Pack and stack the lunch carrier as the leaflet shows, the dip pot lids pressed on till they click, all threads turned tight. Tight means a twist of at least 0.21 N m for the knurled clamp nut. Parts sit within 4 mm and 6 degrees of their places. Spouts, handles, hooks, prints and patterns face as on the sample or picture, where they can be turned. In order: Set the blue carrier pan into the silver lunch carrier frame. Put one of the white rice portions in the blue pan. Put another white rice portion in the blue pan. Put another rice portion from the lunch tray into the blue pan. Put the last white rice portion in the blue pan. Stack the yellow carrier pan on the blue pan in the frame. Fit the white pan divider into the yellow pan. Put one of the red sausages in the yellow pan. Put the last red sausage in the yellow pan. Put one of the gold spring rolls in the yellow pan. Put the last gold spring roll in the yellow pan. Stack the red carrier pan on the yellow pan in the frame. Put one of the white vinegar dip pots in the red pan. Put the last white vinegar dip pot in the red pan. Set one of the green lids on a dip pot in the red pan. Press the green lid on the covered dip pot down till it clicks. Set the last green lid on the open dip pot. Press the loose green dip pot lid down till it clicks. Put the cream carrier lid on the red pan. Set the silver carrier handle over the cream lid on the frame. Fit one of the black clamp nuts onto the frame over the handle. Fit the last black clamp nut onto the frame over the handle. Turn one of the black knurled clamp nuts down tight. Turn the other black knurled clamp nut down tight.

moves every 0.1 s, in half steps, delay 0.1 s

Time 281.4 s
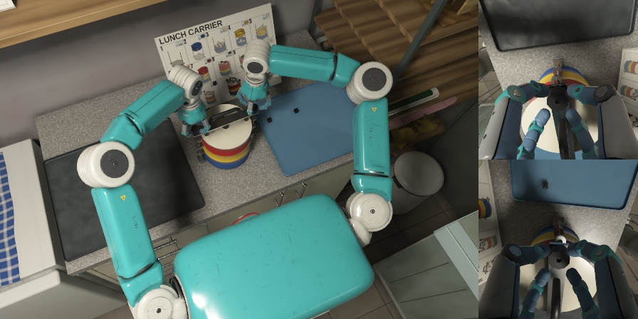C564 R510734414500600500482500402033t500477623i524500623m500523623r477500623e581684396 L466734396500600500408500539033t500524623i523500623m500477623r477500623e431670334

R501500497502382499500 L501500497500382500500
R499502498500384500500 L499502498500386500500
R501506497499402498500e499512504 L500504500500402500500
R501508497502424499500 L500506500500424500500
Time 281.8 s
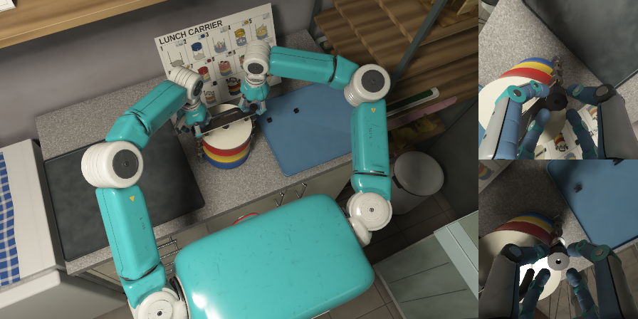C564 R510735414500600500563500422033t500477623i524500623m500523623r477500623e581688398 L466735396500600500411500455033t500524623i523500623m500477623r477500623e436665332

R501504497500458500500 L499502498502458499500
R501500497500486500500 L499500498502486499500
hold
hold
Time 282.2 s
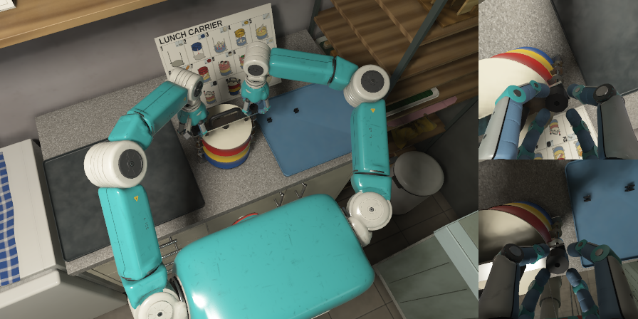C564 R510736414500600500581500442033t500477623i524500623m500523623r477500623e581689398 L466736396500600500426500433033t500524623i523500623m500477623r477500623e438664331

Rt500504500i495500500m500495500r504500500 Lt500496500i496500500m500504500r503500500
R502498499t500505500 L501498497i495500500m500505500r504500500
Ri494500500m500494500r505500500 Lt500496500i495500500m500505500
R499500498500504500500t500505500i494500500m500494500r505500500 L501498497500502500500t500496500i500500499m500505500r504500500
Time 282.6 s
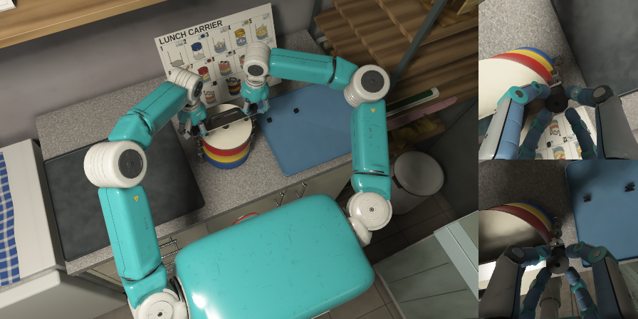C564 R510736414500600500581500442026t500481623i520500624m500520623r479500623e582689398 L466736396500600500426500433027t500520623i521500624m500480623r479500623e438664331

R499500498500518500500t500506498i491500496m500491496r508500497 L499500498500518500500t500496500m500503500r504500500
R499500498500538500500t500517491i476500485m500475485r524500486 L499500498500538500500t500501500m500500499r504500500
R499500498500572500500t500525483i466500473m500465473r534500474 L501500497498572501500t500493496i487500495m500512494r509500495
R499500498500600500500t500521487i471500480m500470479r530500480e503488495 L501502497498602501500t500479488i468500482m500532480r527500482
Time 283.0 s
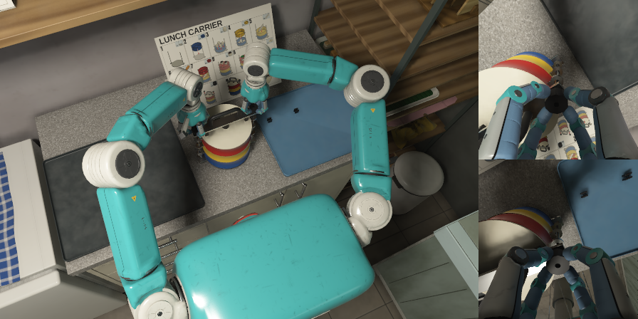C564 R510736414500600500567500426021t500483623i516500623m500518623r482500622e581689398 L466736396500600500413500450025t500519623i522500623m500480624r483500623e437665332

R499498498501614502500t500523485i468500476m500466475r533500477 L501500496500616500500t500469477i457500464m500543462r539500464
R499498498501618502500t500527480i463500468m500462467r537500469e500482494 L501500496500618500500t500468475i456500459m500544457r540500461
R500498500500618500500t500530476i460500462m500459461r540500463 L501500496498618501500
R500498500500618500500e498482492 L500498494500620500500r538500463
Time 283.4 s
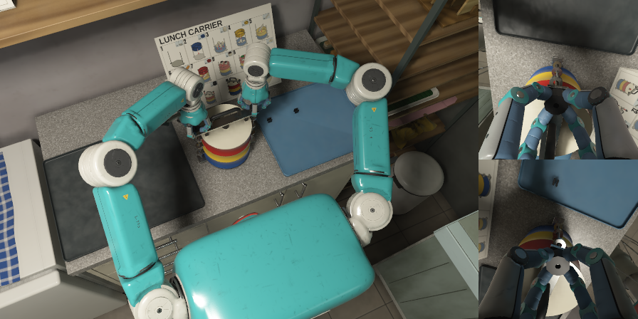C564 R510737414500600500488500401020t500484622i516500622m500517622r482500622e582686397 L466736396500600500406500533019t500516622i519500622m500483622r486500621e432669334

R500498500501620502500t500530476i460500462m500458460r541500462 L500498494500620500500
R500496500501620502500t500530475i459500460m500458458r541500461 L498498494500618500500m500543458e485516505
R500496500500620500500 L498498494500618500500
R500496500500618500500e495478491 L498498494500618500500
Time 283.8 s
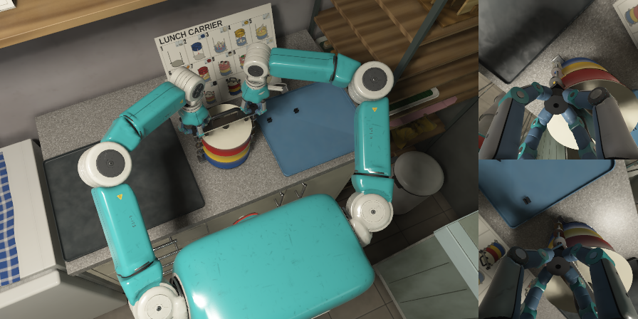C564 R510737414500600500415500447020t500484622i516500622m500517622r483500622e581682396 L466736396500600500466500594019t500516622i519500622m500483622r486500621e428674336

R500496500500618500500 L496498495500618500500
R501496502500618500500e495478489 L497500497500618500500
R501496502500618500500 L497500497500618500500
R501496502502618499500 L497500499500618500500
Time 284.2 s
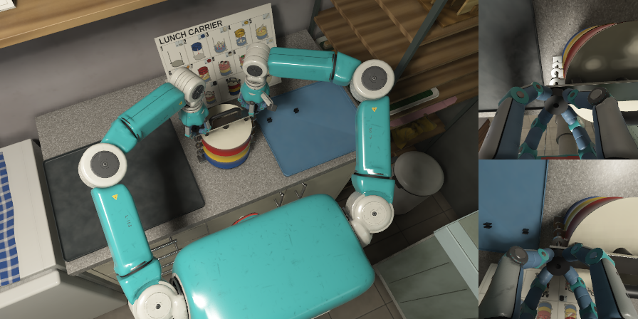C564 R510737414500600499405500532020t500484621i516500622m500517622r483500622e580678394 L466736396500600500552500585019t500516621i519500622m500483622r486500621e425679337

R501496502500618500500e494478487 L497500499500618500500
R501496502500618500500 L498500501500618500500e493516504
R503496501500620500500 L498500501499618498500
R503496501501620502500 L501500502499618498500
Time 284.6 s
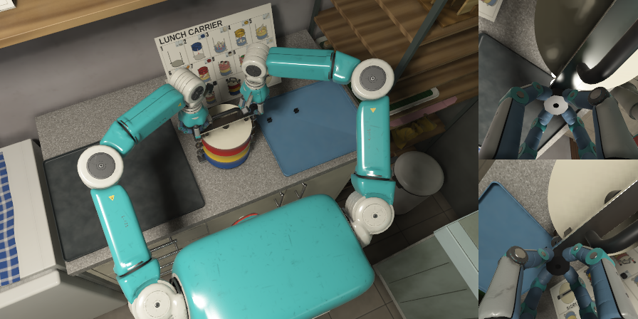C564 R510737414500600500465500594020t500484621i516500622m500517622r483500622e579673391 L466736395499600500599501514019t500516621i519500622m500483622r486500621e423683338

R503496501500618500500t500528479i462500466m500460464r539500467e491474484 L501498502500620500500
R503496501500618500500t500531475i459500460m500458458r541500461 L503498503500618500500
R503496501500620500500i459500459m500458459 L506500500499620498500
R501496504499620498500e480476481 L510500497501622502500r538500462
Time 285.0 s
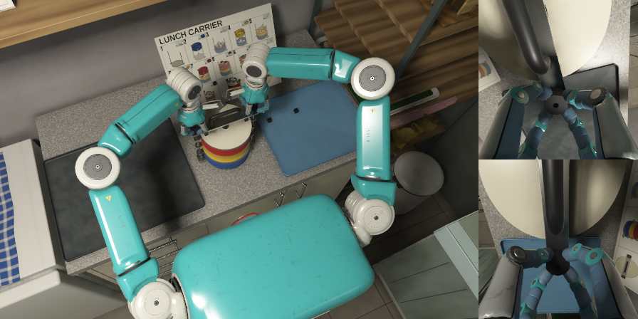C564 R510737414499600500551500586020t500484622i516500622m500517622r483500622e578668388 L465736396501600500574499433019t500516621i519500622m500483622r486500621e421687339

R501496504500620500500i459500460 L512498498501622502500e506506505
R503496501500616500500 L511498496500616500500
R503496501500598500500e484478482 L511500496497600499500
R501496502500576500500 L512500498498578501500
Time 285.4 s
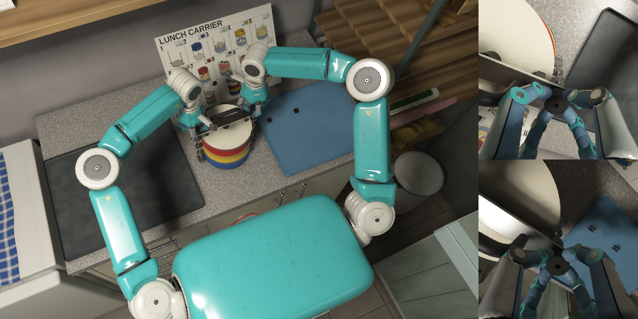C564 R510737414500600500599500517020t500484621i516500622m500517622r483500622e574664384 L465736396500600501496501400019t500516621i519500622m500483622r486500621e421689340

R501496502501544502500 L511498496500544500500
L511498496500516500500
hold
R500494500502500499500
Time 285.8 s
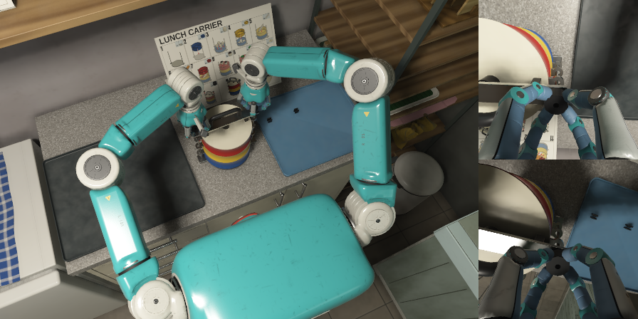C564 R510737414500600499599500490020t500484621i516500622m500517622r483500622e572661382 L465736396500600500469500405019t500516621i519500622m500483622r486500621e421691340

hold
hold
hold
hold
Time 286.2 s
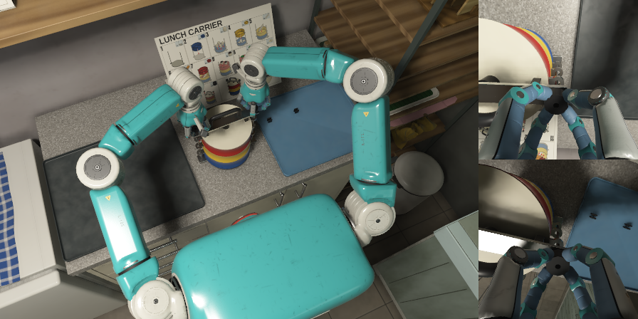C564 R510737414501600500599499489020t500484621i516500622m500517622r483500622e572661382 L465736396500600500469500405019t500516621i519500622m500483622r486500621e421691340

hold
Rt500527480i463500468m500461466r538500468 Lt500473480i460500467m500539466r535500469
R500492500501496502500t500513494i481500490m500480490r519500490 L510496497500498500500t500487493i480500490m500520489r518500490
R502486499501480502500t500499500i500500501m500500501r500500501 L510490497500482500500t500501500i500500501m500500501r500500501
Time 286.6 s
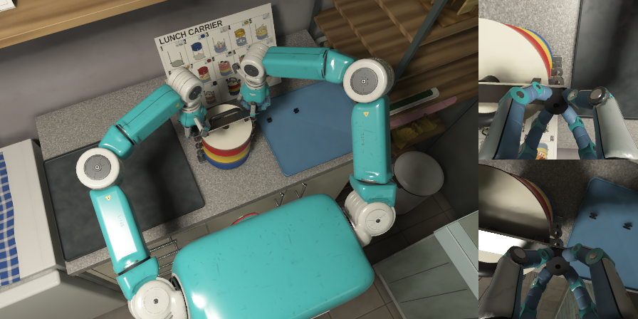C564 R510737414501600500599499489020t500484621i516500622m500517622r482500622e572661382 L465736396500600500469500405019t500516621i519500622m500483622r486500621e421691340

R501482497501460502500t500498500i501500500m500501500r499500500 L508486498500460500500t500502500i501500500m500499500r499500500
R501482497500426500500t500498499i502500499m500502499r498500499 L508484498500428500500t500502499i503500499m500498499r498500499
R501484497500398500500e514516512 L506484498500398500500t500501499i502500499
R501492497500386500500t500499500i503500500m500502500e513520515 L503488497500384500500m500499499
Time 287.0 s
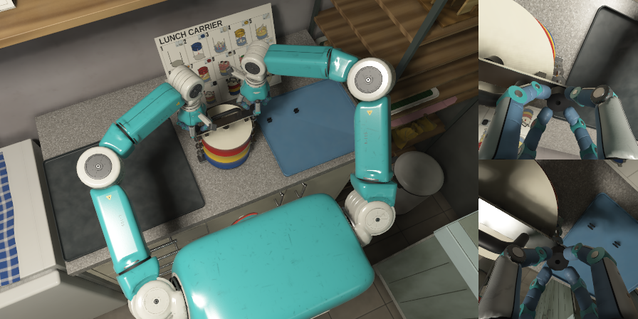C564 R510734414500600500595500530025t500481622i518500622m500519623r480500622e574663384 L465734396500600500508500400025t500519622i521500622m500481623r481500623e421689340

R501496497502382499500t500498501i504500501m500503500r498500501e514524519 L499494498501380502500i500500501m500499500
R502498499502382499500t500497501i504500501r498500501 L499496498501382502500
R501498497500382500500t500497501i503500501m500502500r498500501e512524517 L499498498502380499500t500501501i500500501m500497501r497500501
R501498497499382498500r498500501 L501498497502382499500t500502501i501500500r495500501
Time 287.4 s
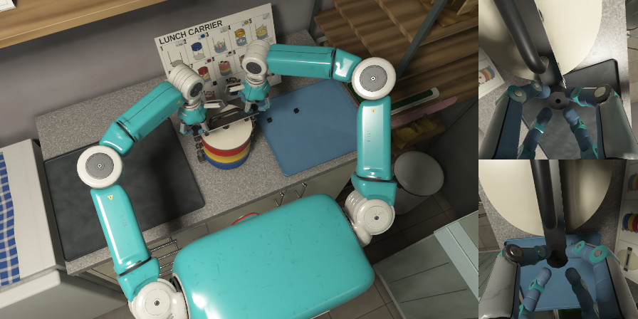C564 R511734414500600500537500593030t500479622i521500623m500522623r478500623e578667387 L466734396500600500583500444026t500520621i522500623m500480622r482500621e422686339

R498496492499378498500i502500500 L500498500501380502500t500503502r495500502
R499498498502382499500e508520512 L502496499498382501500t500502501
R502498499500382500500 L502496499500380500500m500499500r498500501
R501498497500382500500e505520511 L499498498501380502500t500501500e508476491
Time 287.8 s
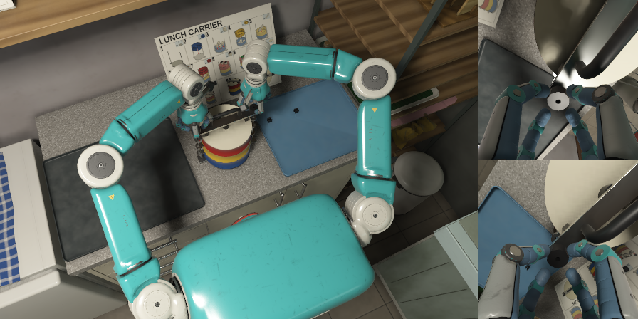C564 R510734414500600500451500587032t500477623i523500623m500523623r477500623e579673391 L466734396500600500596500529031t500523623i523500623m500477623r478500623e423682338

R499498498500382500500 L499498496501382502500r499500500
R501496497502382499500 L501496497500382500500
R502498499502382499500e505518509 L499496498500382500500
R501498497500382500500 L500496500503382501500
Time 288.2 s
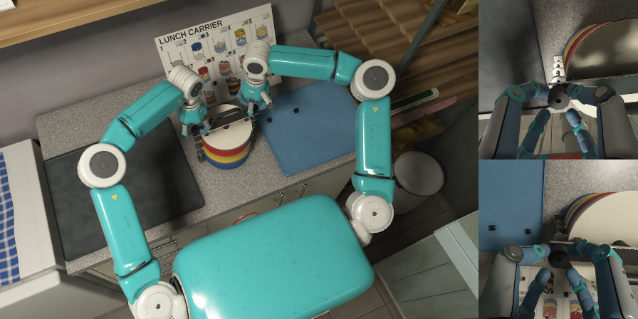C564 R511734414500600500401500517032t500477623i524500623m500523623r477500623e581677393 L466734396500600499537500593033t500523623i523500623m500477623r477500623e425678337

R501496496499382498500 L499498498501382502500
R501498497502382499500e500518508 L501496497500382500500
R499498498500382500500 L499496498500382500500
R499496498500382500500e500516506 L499496498500382500500e520474490
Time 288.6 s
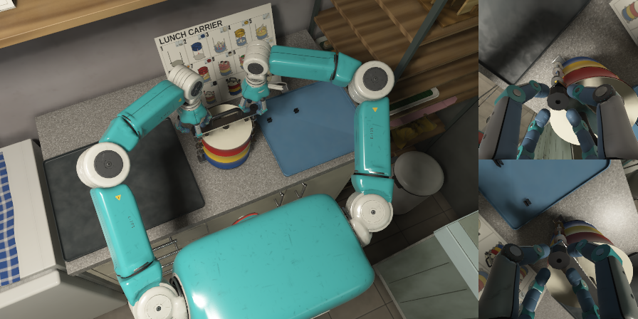C564 R511734414500600500425500434032t500477623i524500623m500523623r477500623e581681395 L466734396500600500452500588033t500523623i523500623m500477623r477500623e428674335

R501496497500382500500 L499498498501382502500
R501498497502382499500 L501496497501382502500
R501498497502382499500e500514506 L501496497502382499500
R499500498499382498500 L500500500502382499500
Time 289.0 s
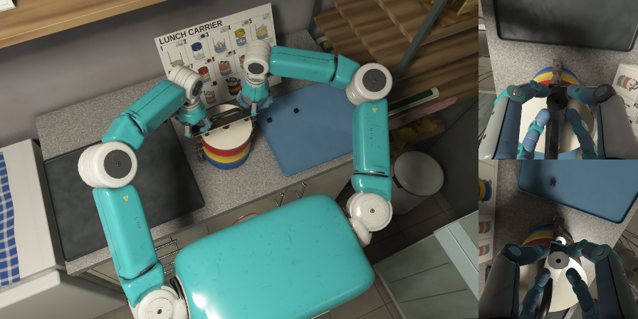C564 R511734414500600500504500400032t500477623i524500623m500523623r477500623e582686397 L466734396500600500402500518033t500523623i523500623m500477623r477500623e432668333

R499502498500386500500 L499502498500384500500
R501508497500402500500e502516506 L499506498500402500500
R502508499502424499500e503510503 L500506500500426500500
R499504498502458499500e501506502 L499504498500458500500
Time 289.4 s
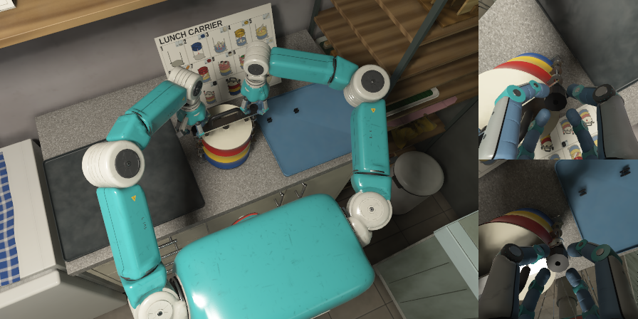C564 R511736414500600500573500432032t500477623i524500623m500523623r477500623e582689398 L466735396500600500418500443033t500523623i523500623m500477623r477500623e437664332

R501500496500486500500
R501496497 L501498497500498500500
hold
Rt500503501i496500501m500497501r505500500 Lt500496500i496500500m500503500r504500500
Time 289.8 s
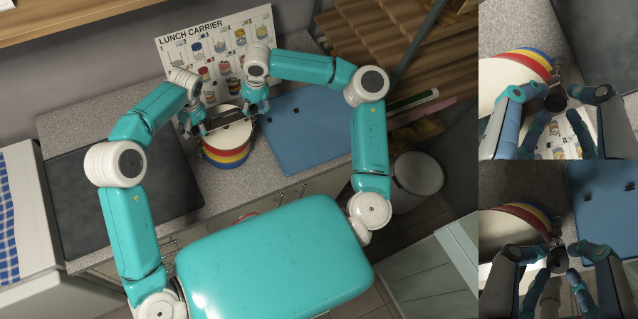C564 R510736414500600500581500442032t500477623i524500623m500523623r477500623e582690398 L466736396500600500426500433033t500523623i523500623m500477623r477500623e438664332

R499498498t500504501m500496501 Lt500495500m500504500r505500500
R501500497t500505500i495500500m500495500r506500500 L499498498t500495500i495500500m500504500r505500500
R501500497t500506500i494500500m500494500r506500500 L499500498t500495500i501500500m500504500r505500500
R502500499500502500500t500507497i490500496m500490496r510500496 L499500498500502500500t500496500m500502500r505500500
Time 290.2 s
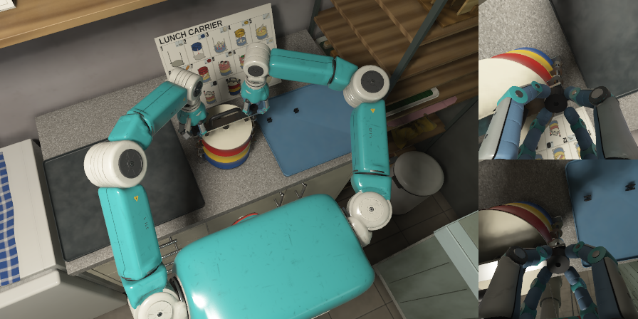C564 R510736414500600500581500441025t500481624i520500624m500520624r481500624e582690398 L466736396500600500426500433025t500519623i521500624m500480623r481500623e438664332

R500500500500516500500t500516491i477500487m500477487r524500486 L499500498500516500500t500487493i479500489m500519490r519500490
R502500499500538500500t500524483i467500475m500467475r534500474 L501500497500538500500t500478485i464500476m500533477r531500477
R502500499500572500500t500524483i467500475m500466474r534500473 L501500497500572500500t500481488i470500482m500529481r525500482
R502500499500602500500t500526482i465500472m500464471r537500470e500484494 L503500497500602500500t500480487i467500479m500532478r527500480
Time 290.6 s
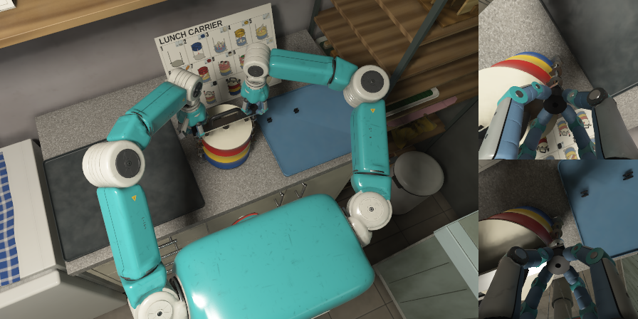C564 R510737414500600500567500426021t500483622i517500622m500517623r483500623e582690398 L465736396500600500413500450020t500515622i520500622m500482622r486500622e437665332

R502498499500616500500t500528479i462500467m500461466r539500465 L503500495501616502500t500476483i462500472m500537471r532500474
R502498499500620500500t500530477i460500463m500459462r541500461 L503500495499620503500t500473479i458500465m500540465r536500467
R502498499501620502500t500531476i460500462m500459461r542500460e500480494 L500500494498620501500t500470475i456500460m500543459r538500462
R502498499502620499500i459500461m500458460r542500459 L500500492498620501500
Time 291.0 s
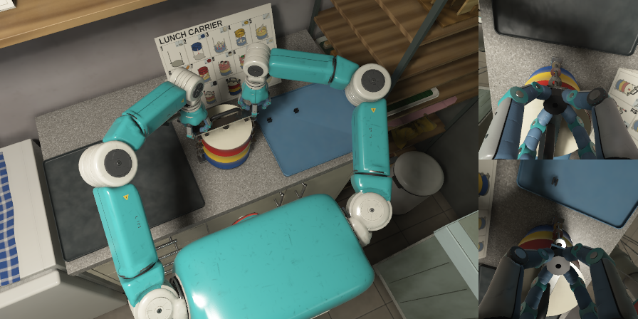C564 R510737414500600499488499401020t500484622i516500622m500517622r483500622e582687397 L466736397500600500406500533019t500515622i520500622m500482622r487500621e432669334

R500498500502618499500 L498500492500620500500t500471476
R500498500500618500500e498484494 L498500492498620501500e482520503
R500498500500620500500 L496500493498618501500e487516504
R500498500500620500500 L494500494500618500500
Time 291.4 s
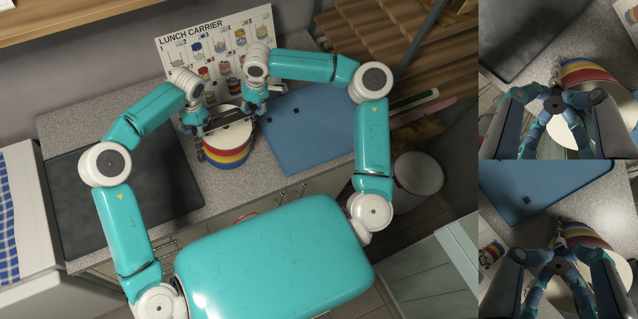C564 R510737414500600500415500447020t500484622i516500622m500517622r483500622e581683396 L467736396500600500466500594019t500515621i520500622m500482622r487500621e428674336

R500498500500618500500 L494500494500618500500
R500498500500620500500e499480490 L492500496500620500500
R500498500500620500500 L493500498500620500500
R500498500500620500500e496478489 L493500498500618500500
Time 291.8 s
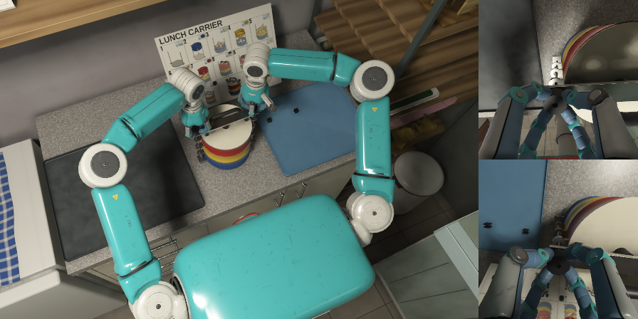C564 R510737414500600500405500532020t500484622i516500622m500517622r483500622e581679394 L467736396500600500552500585019t500515621i520500622m500482622r487500621e425679337

R501498502500620500500 L494500500500618500500r537499464
R501498502500618500500e494476487 L494500502500618500500
R501498502500618500500 L495500504500620500500
R503498501500618500500 L497500503500618500500e495514504
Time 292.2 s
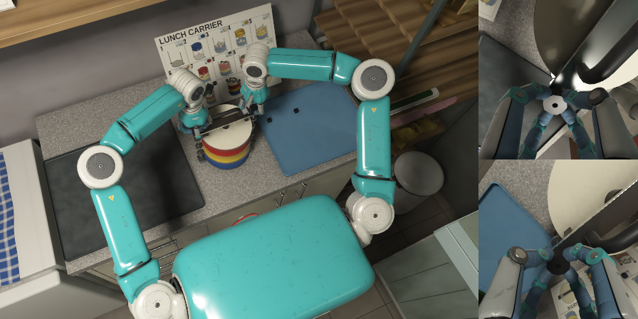C564 R510737414500600500466500594020t500484622i516500622m500517622r483500622e579674392 L466736395500600500599500514019t500515621i520500622m500482622r487500621e423683338

R503496501501618502500e493474483 L499500504500618500500
R503498501501618502500 L501500504499620498500i456499459r537499464
R503498501500620500500 L503500503499620498500m500542461r538500462
R502496506497620499500t500531474i459500460m500458459e480476483 L510500499501622502500
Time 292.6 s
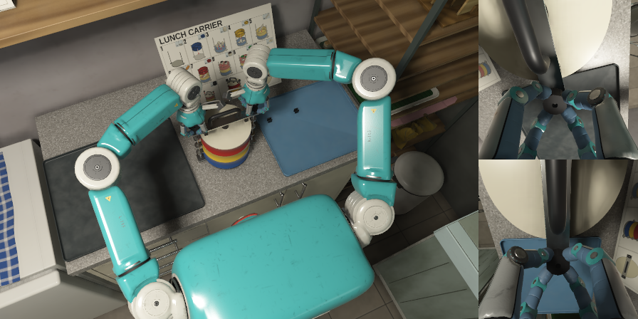C564 R510737413499600500551500586020t500484622i516500622m500517622r483500622e579669389 L464737396501600500574499432018t500514621i520500622m500482622r487500621e421687339

R502496506500620500500 L512500498501622502500
R501496504500616500500 L512500498498618501500
R501496504501600502500e484478482 L512500498498600501500
R501496502501576502500 L512500498500578500500
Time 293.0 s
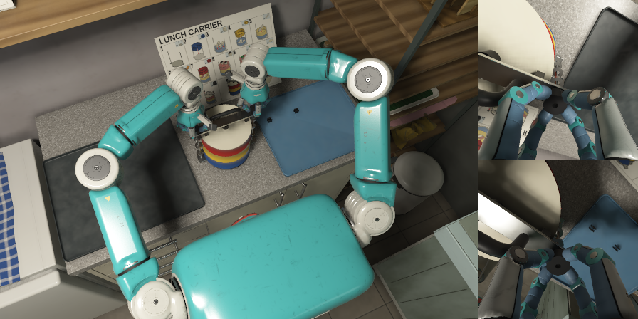C564 R510737414500600499599500517020t500484621i516500622m500517622r483500622e575665385 L464737396500600500497500400019t500515621i520500622m500482622r487500621e420690340

R501496502503544501500 L511500496499546498500
hold
L511498496498504501500
hold
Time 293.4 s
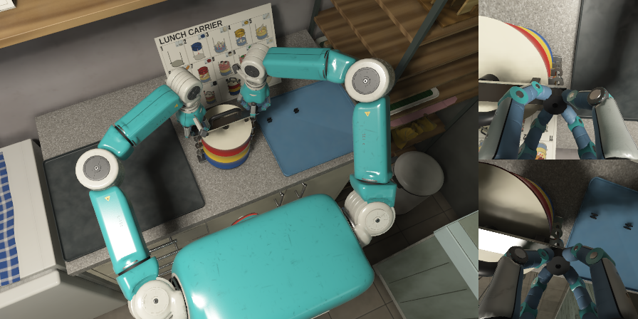C564 R510737414500600500599500490020t500484621i516500622m500517622r483500622e573662383 L464737396500600500470500405019t500515621i520500622m500482622r487500621e420692340

hold
hold
hold
hold
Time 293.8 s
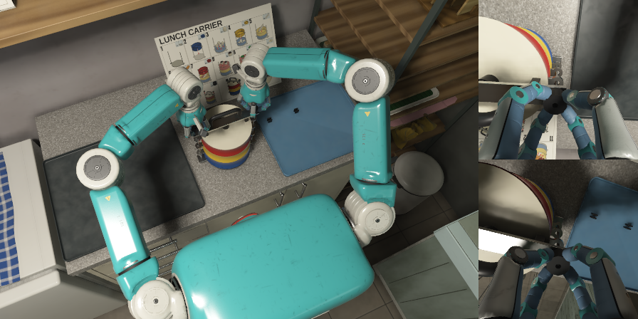C564 R510737414500600500599500490020t500484621i516500622m500517622r483500622e573662383 L464737396500600500470500405019t500515621i520500622m500482622r487500621e420692340

R501494502t500526482i464500470m500463469r538500469 Lt500475482i461500470m500537470r533500471
R501492502501496502500t500511494i483500491m500483491r517500491 L511496496500498500500t500489495i482500492m500517492r515500492
R502488499501482502500t500499500i500500501m500500501r500500501 L510490497500484500500t500501500i500500501m500500501r500500501
R502484499501462502500t500498500i502500500m500501500r499500500 L508486498500462500500t500502500i502500500m500499500r499500500
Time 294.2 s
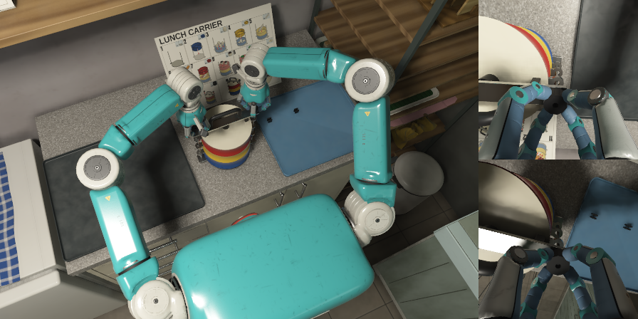C564 R510737414500600500600500492022t500483622i517500622m500518623r482500623e573662383 L464736396500600500472500404020t500516622i520500623m500482622r486500622e420692340

R501482497500426500500t500498500i503500500m500502500r498500500 L508484498500428500500t500502499i503500499m500498499r498500499e507480496
R501482497502396499500i502500499m500501499r499500499e512516513 L506484498500398500500t500501499i502500499m500498499e509476495
R501490497502384499500m500501499e513518515 L504488499501384502500i501500500
R501496497500384500500t500499500i503500500m500503500r498500500e512522519 L502494499501382502500i499500500m500499500
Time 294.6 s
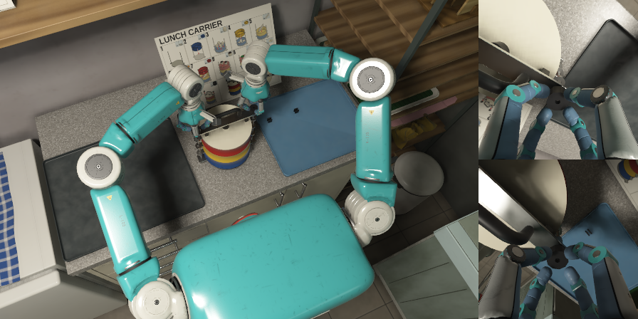C564 R510734414500600500586500551026t500480622i519500622m500520623r480500623e576664385 L465734396500600500531500405026t500519621i523500622m500479622r483500622e422688340

R499498498500382500500t500498501r497500500 L499498498500382500500t500501500i499500500r497500500
R501500497500382500500t500497501i503500501 L499498498502380499500t500502501i500500501m500499500r495500501
R501498497499382498500m500502500e509524514 L499496498501380502500t500503502m500498501
R498496494499380498500 L502496499501382502500t500503501r496500501
